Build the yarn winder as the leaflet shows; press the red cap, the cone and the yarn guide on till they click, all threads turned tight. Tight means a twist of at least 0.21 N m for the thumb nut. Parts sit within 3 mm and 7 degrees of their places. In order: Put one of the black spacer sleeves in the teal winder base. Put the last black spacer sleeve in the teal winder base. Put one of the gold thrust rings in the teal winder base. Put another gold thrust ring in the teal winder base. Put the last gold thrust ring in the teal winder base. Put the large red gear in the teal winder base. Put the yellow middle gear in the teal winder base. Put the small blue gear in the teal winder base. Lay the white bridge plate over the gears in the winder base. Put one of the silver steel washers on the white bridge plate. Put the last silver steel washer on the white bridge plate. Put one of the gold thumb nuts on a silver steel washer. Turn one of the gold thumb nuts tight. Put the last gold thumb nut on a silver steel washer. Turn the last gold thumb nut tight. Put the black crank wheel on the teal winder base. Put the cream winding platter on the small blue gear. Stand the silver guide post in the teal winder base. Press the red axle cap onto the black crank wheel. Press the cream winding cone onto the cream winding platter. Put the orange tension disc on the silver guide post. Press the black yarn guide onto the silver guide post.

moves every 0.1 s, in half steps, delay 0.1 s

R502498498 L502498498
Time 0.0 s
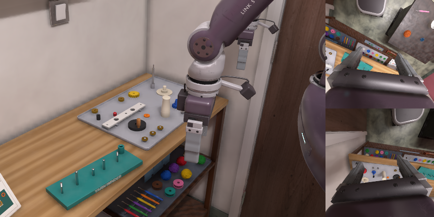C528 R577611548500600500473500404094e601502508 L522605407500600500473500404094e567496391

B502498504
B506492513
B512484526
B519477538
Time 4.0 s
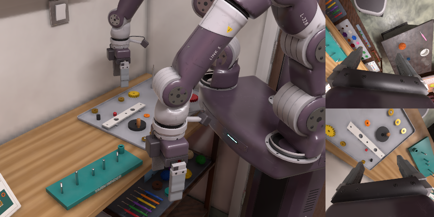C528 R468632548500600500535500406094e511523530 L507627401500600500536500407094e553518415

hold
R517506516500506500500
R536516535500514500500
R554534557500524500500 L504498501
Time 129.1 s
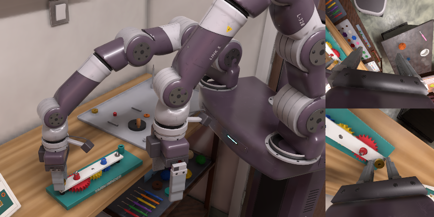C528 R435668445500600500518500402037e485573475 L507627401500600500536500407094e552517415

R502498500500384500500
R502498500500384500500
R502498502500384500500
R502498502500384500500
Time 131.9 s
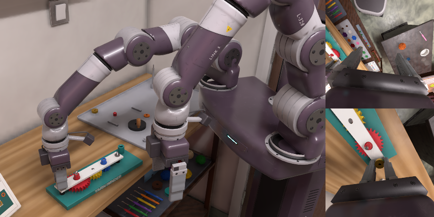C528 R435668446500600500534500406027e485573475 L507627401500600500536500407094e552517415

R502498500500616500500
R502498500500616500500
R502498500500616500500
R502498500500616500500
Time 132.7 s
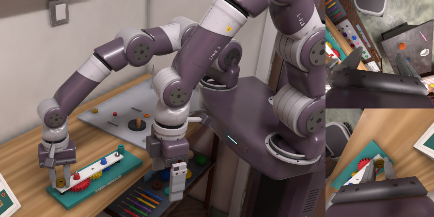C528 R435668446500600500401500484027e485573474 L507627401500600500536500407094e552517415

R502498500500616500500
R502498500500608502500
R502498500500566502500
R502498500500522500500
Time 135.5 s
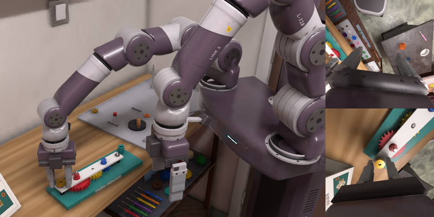C528 R435668445500600500597500525037e485573475 L507627401500600500536500407094e552517415

R502498502500384500500
R502498502500384500500
R502498500500384502500
R502498500500384502500
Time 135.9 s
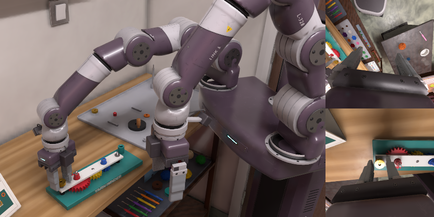C528 R435668446500600500542500591037e485574474 L507627401500600500536500407094e552517415

R502498500500402500463
R502498502500482500500
R502498500500568500500
R502498500500608500500
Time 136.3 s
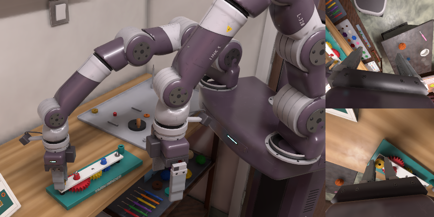C528 R435668446500600500506500600027e485573474 L507627401500600500536500407094e552517415

R502498500500616502500
R502498500500618502500
R502498500500616500500
R502498500498616500500
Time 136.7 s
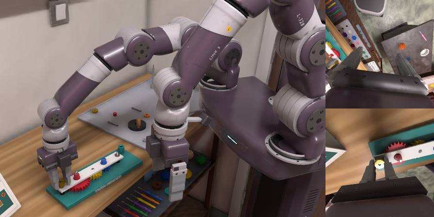C528 R435668446500600501574500568027e485573474 L507627401500600500536500407094e552517415

R502498500498616500500
R502498500500616500500
R502498500500616500500
R502498500500616502500
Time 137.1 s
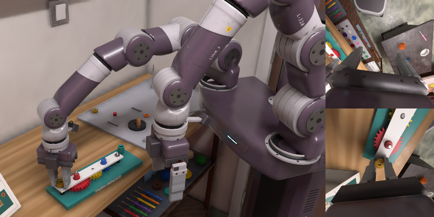C528 R435668446500600500597500476027e485573474 L507627401500600500536500407094e552517415

R502498500500616502500
R502498500500616500500
R502498500500616500500
R502498500500616500500
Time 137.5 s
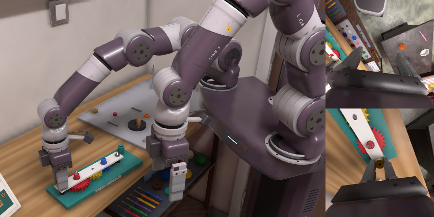C528 R435668446500600500543500410027e485573474 L507627401500600500536500407094e552517415

R502498500500616500500
R502498500500616500500
R502498500500616500500
R502498500500616500500
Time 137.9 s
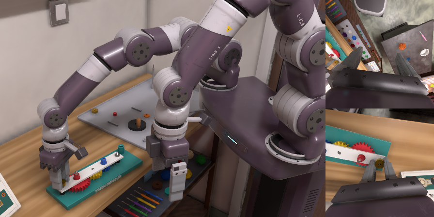C528 R435669446500600500458500409027e485573475 L507627401500600500536500407094e552517415

R502498500500614500500
R502498500500614500500
R502498500502616500500
R502498500502616500500
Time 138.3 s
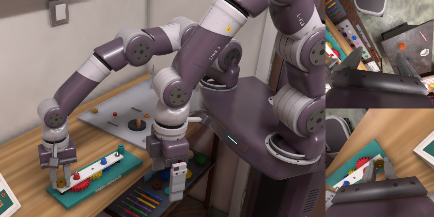C528 R435669446500600500404500473027e485573475 L507627401500600500536500407094e552517415

R502498500500616502500
R502498500500616502500
R502498500500608502500
R502498500500568502500
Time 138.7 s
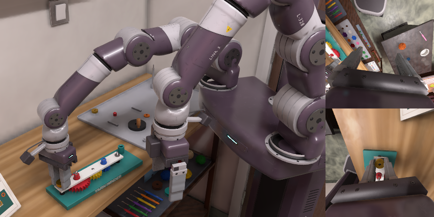C528 R435669446500600500418500557027e485573475 L507627401500600500536500407094e552517415

hold
hold
R502498500500500500500
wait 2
R502498500500452500510
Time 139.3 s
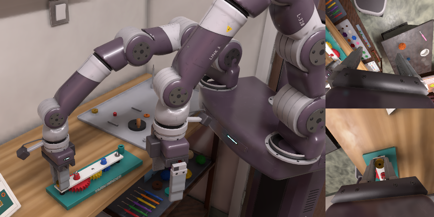C528 R435669446500600500430500572027e485573475 L507627401500600500536500407094e552517415

R502498500500402500500
R502498500500384500500
R502498500500384500500
R502498502500384500500
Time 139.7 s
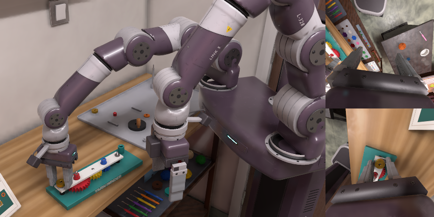C528 R435669445500600500401500511037e485573474 L507627401500600500536500407094e552517415

R502498502500384500500
R502498502500384500500
R502498500500384500500
R502498500500386500500
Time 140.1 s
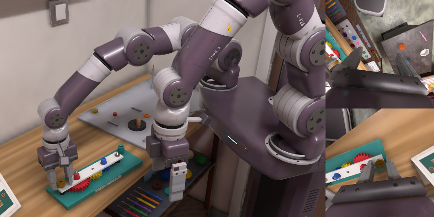C528 R435669446500600500428500430037e485573474 L507627401500600500536500407094e552517415

R502498500500386500500
R502498502500384500500
R502498502500384500500
R502498500500384500500
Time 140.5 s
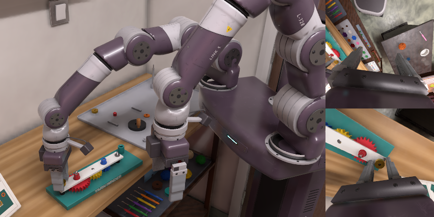C528 R435669446500600500507500400037e485573475 L507627401500600500536500407094e552517415

R502498500502384500500
R502498500502384500500
R502498500500384500500
R502498502500386498500
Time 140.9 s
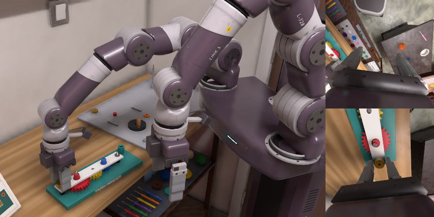C528 R435669445500600500575500433037e485573474 L507627401500600500536500407094e552517415

R502498502500386500500
R502498502500384500500
R502498500500384500500
R502498500500384500500
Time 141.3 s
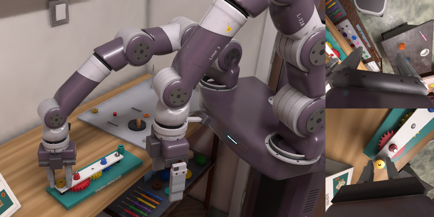C528 R435669446500600500597500525037e485573475 L507627401500600500536500407094e552517415

R500498500500384500500
R500498502500384500500
R502498502500384500500
R502498500500386500500
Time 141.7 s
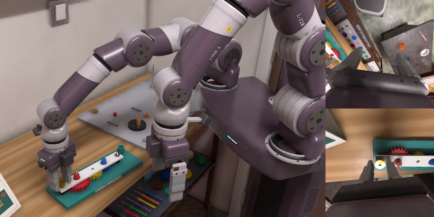C528 R435669446500600500552499585037e485574474 L507627401500600500536500407094e552517415

R502498500500402500463
R502498500498482502500
R502498500498568502500
R502498500500608500500
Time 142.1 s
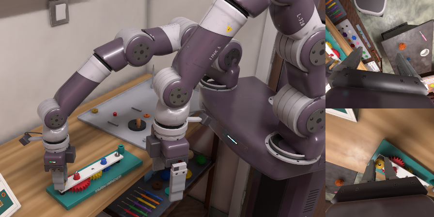C528 R435669446500600500507500600027e485573474 L507627401500600500536500407094e552517415

R502498500500616500500
R502498500500616500500
R502498500500616500500
R502498500500616502500
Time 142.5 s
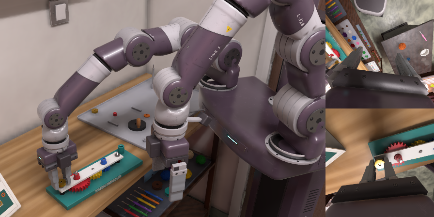C528 R435669446500600500580500560027e485574474 L507627401500600500536500407094e552517415

R502498500500616502500
R502498500500616500500
R502498500500616500500
R502498500500616500500
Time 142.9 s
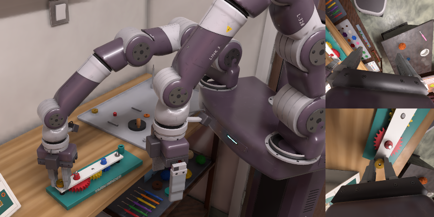C528 R435669446500600500597500476027e485574474 L507627401500600500536500407094e552517415

R502498500500616502500
R502498500500616502500
R502498500500616500500
R502498500500616500500
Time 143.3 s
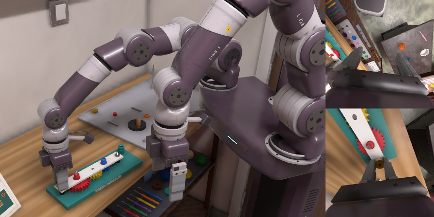C528 R435669446500600500544500410027e485573474 L507627401500600500536500407094e552517415

R502498500500616500500
R502498500500616500500
R502498500500616500500
R502498500500616500500
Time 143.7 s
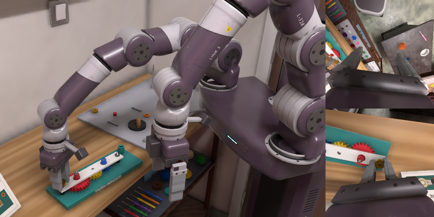C528 R435669446500600500458500409027e485574474 L507627401500600500536500407094e552517415

R502498500500616500500
R502498500500614500500
R502498500500614500500
R502498500500616500500
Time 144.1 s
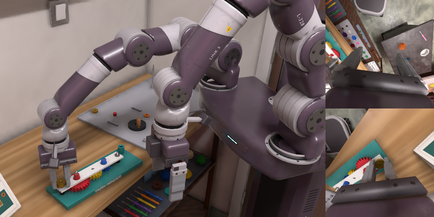C528 R435669446500600500404500473027e485574475 L507627401500600500536500407094e552517415

R502498500502616500500
R502498500502616500500
R502498500500608502500
R502498500500568502500
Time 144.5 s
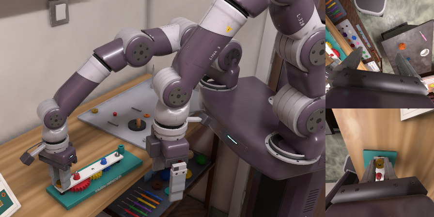C528 R435669446500600500417500557027e485574474 L507627401500600500536500407094e552517415

hold
hold
hold
R502498500500452500510
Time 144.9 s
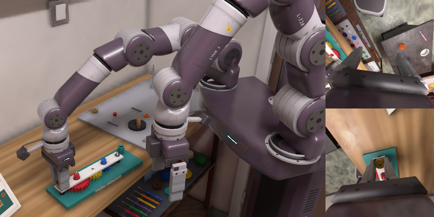C528 R435669446500600500430500572027e485574474 L507627401500600500536500407094e552517415

R502498500500402500500
R502498500500386500500
R502498500500384500500
R502498502500384500500
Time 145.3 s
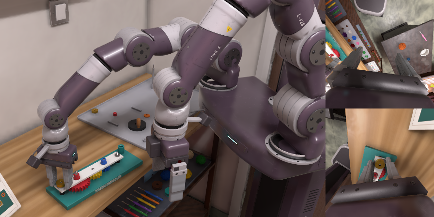C528 R435669445500600500403500522037e485574474 L507627401500600500536500407094e552517415

R502498502500384500500
R502498502500384500500
R502498500500384500500
R502498500500386500500
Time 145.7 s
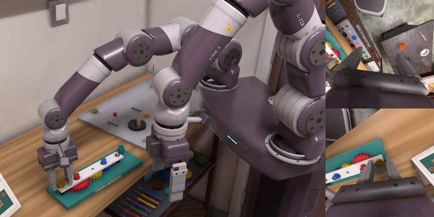C528 R435669446500600500428500431037e485573474 L507627401500600500536500407094e552517415

R502498500500386500500
R502498502500384498500
R502498502500384498500
R502498500500384500500
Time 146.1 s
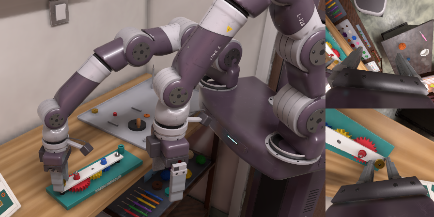C528 R435669446500600500507500400037e485573474 L507627401500600500536500407094e552517415

R502498500500384500500
R502498502500384500500
R502498502500384500500
R502498500500384500500
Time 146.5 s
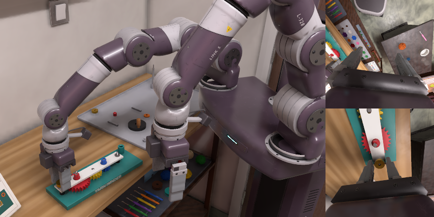C528 R435669446500600500581500442037e485574474 L507627401500600500536500407094e552517415

R502496500500386500500
R502496500500386500500
R502498502500384500500
R502500502500384500500
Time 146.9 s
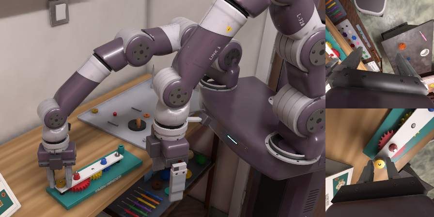C528 R435669445500600500597500525037e485573474 L507627401500600500536500407094e552517415

R502498500500384500500
R502498500500384500500
R502498500500384500500
R502498502500384500500
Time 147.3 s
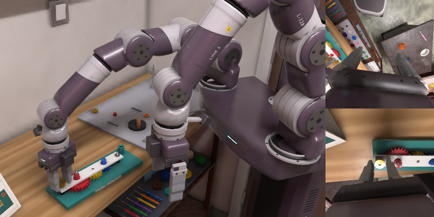C528 R435669446500600501542499591037e485574474 L507627401500600500536500407094e552517415

R500498502498400500463
R500498500498478500500
R502498500500562502500
R502498500500600502500
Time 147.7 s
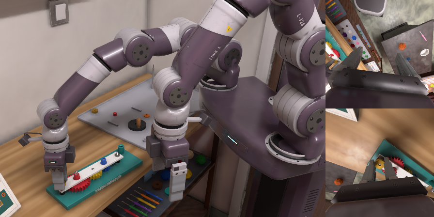C528 R435669446500600500504500600027e485574474 L507627401500600500536500407094e552517415

R502498500500608500500
R502498500500608500500
R502498500500608500500
R502498500500606500500
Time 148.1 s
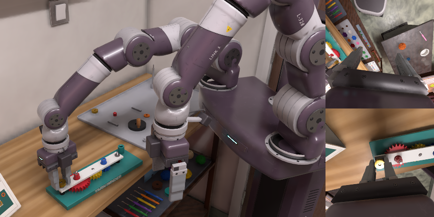C528 R435669446500600500575500566027e485574474 L507627401500600500536500407094e552517415

R502498500500606500500
R502498500500606500500
R502498500500608502500
R502498500500608502500
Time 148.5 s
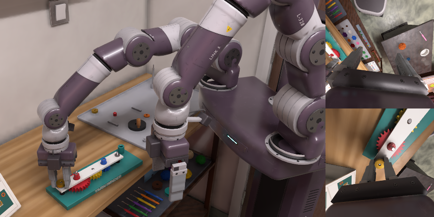C528 R435669446500600500600500492027e485574474 L507627401500600500536500407094e552517415

R502498500500606500500
R502498500500606500500
R502498500500606500500
R500498500500606500500
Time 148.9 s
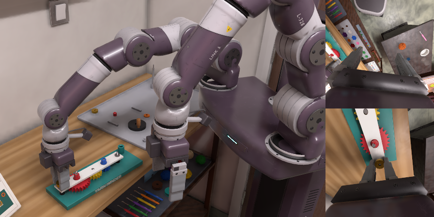C528 R435669446500600500570500429027e485574474 L507627401500600500536500407094e552517415

R500498500500606500500
R500498500500608502500
R500498500500608502500
R500498500500606500500
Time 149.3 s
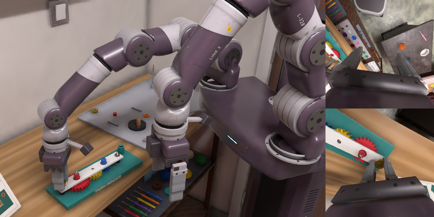C528 R435669446500600500497500400027e485574474 L508627401500600500536500407094e552517415

R502498500500602500500
R502498500500580500500
R502498500500556500500
R502498500500546500500
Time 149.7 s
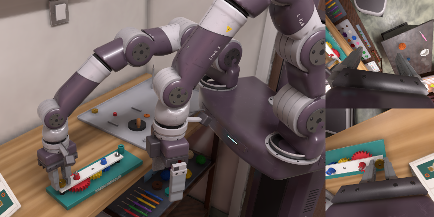C528 R435669446500600500428500430027e485574474 L507627401500600500536500407094e552517415

R502498500500542500500
R502498500500532500500
R502498500502522500500
R502498500502516500500
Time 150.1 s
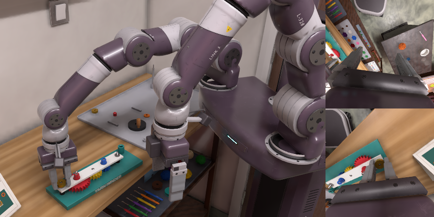C528 R435669446500600500412500452027e485574474 L507627401500600500536500407094e552517415

R502498500500514500500
R502498500500498500500
hold
hold
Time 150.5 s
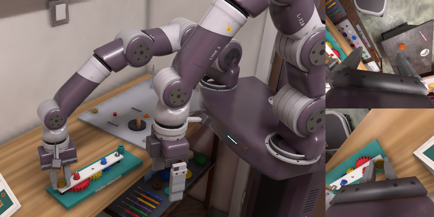C528 R435669445500600501410500456027e485574474 L507627401500600500536500407094e552517415

hold
hold
R502498502498514500500
R502498502498530500500
R502498502500538502500
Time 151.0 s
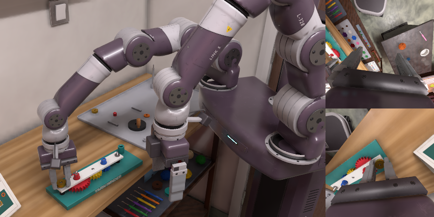C528 R435669445500600500409500459027e485574474 L507627401500600500536500407094e552517415

R502498502500538502500
R502498502500538500500
R502498502500536500500
R502498500500522500500
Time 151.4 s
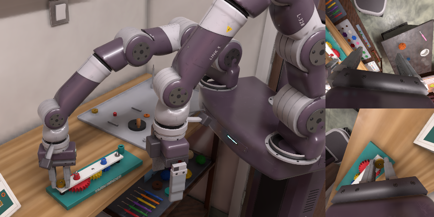C528 R435669446500600500401500488027e485573475 L507627401500600500536500407094e552517415

R502498500
hold
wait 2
R502498500500502500510
hold
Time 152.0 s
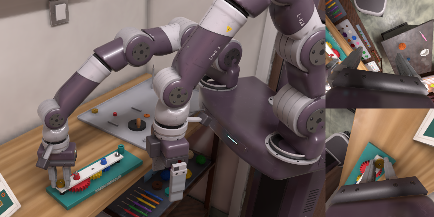C528 R435669446500600500400500494027e485573474 L507627401500600500536500407094e552517415

hold
hold
R502496502
R501480504
R502460511
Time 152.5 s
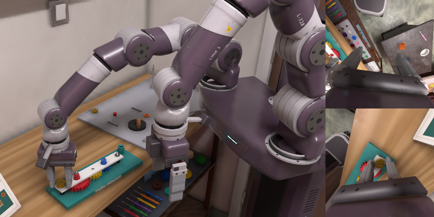C528 R435669446500600500400500495037e485573474 L507627401500600500536500407094e552517415

R503448537500494500500
R505448570500488500500
R504464596500482500500
R505484613500476498506
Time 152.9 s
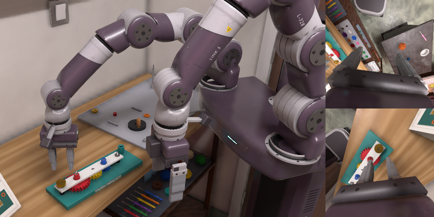C528 R435659453499600500400499491037e486563480 L507627401500600500536500407094e552517415

R504500617500474498500
R504510617502474498500
R504514617502474500500
R506516617502474500500
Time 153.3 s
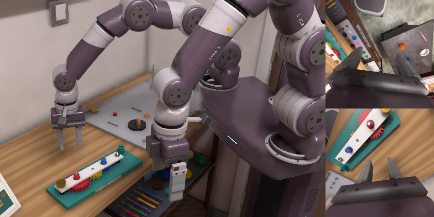C528 R435659481500600499405500470043e485555493 L507627401500600500536500407094e552517415

R506518617502474500500
R504518617500476500500
R504518617500476498500
R504518615502474498500
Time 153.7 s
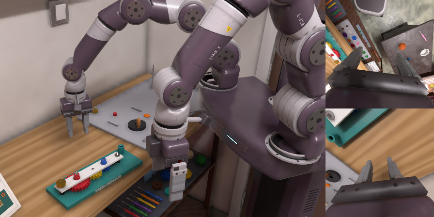C528 R436663506500600499412499453043e484555507 L507627401500600500536500407094e552517415

R504518615502474500500
R506518617502474500500
R506518617502474500500
R504516615502474500500
